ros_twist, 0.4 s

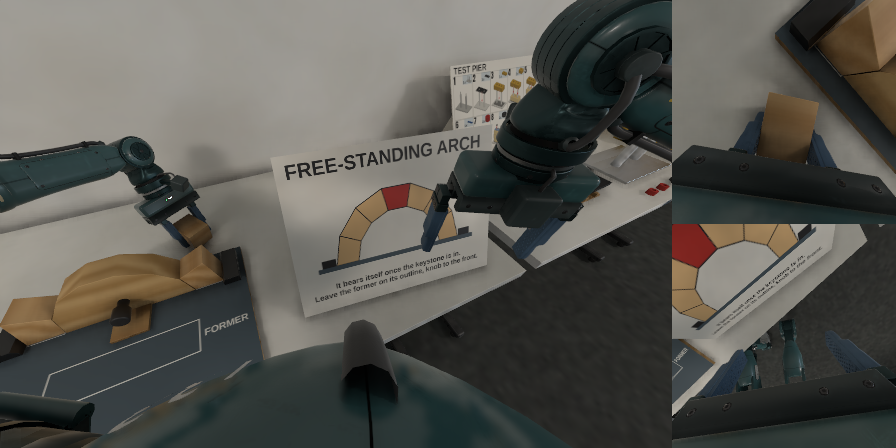R 327 -154 208, 0 0 -100, 0 -100 0, 110. L 470 389 8, -16 -33 -93, -89 45 0, 50. Base. Camera 109 8 454, 69 7 -72, 9 -100 0

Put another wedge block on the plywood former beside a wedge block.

right_twist: {linear: {x: 0.000, y: 0.000, z: 0.000}, angular: {x: 0.00, y: 0.00, z: 0.00}}
right_gripper: {position: 0.110}
left_twist: {linear: {x: 0.000, y: 0.000, z: 0.032}, angular: {x: 0.00, y: 0.00, z: 0.02}}
left_gripper: {position: 0.040}
cmd_vel: {linear: {x: 0.000, y: 0.000}, angular: {z: 0.000}}
